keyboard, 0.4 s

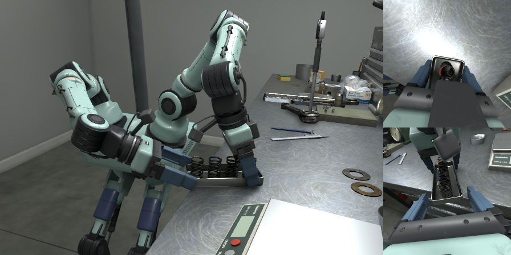R 3 315 643, 91 40 9, 10 0 -100, 94. L 139 318 659, 34 94 4, 11 0 -99, 75. Camera 337, 1 31 95, 100 -4 0

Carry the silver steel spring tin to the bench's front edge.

R> a69 r24 s10 e5 j3 L> a4 w14 q15 x11
